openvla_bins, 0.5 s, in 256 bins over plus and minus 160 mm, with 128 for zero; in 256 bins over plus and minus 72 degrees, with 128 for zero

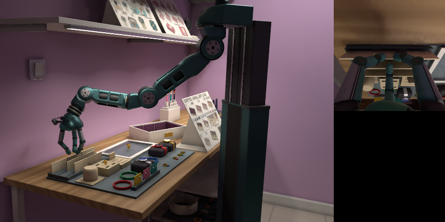R -395 167 1372, 3 99 15, 81 -11 58, 22, tips 0 -19 152, 17 10 152, -17 10 152. Base. Camera 489, 2 -98 -17

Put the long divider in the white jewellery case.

128 141 130 128 128 128 38 128 128 128 128 128 128 128 128 128 128 128 128
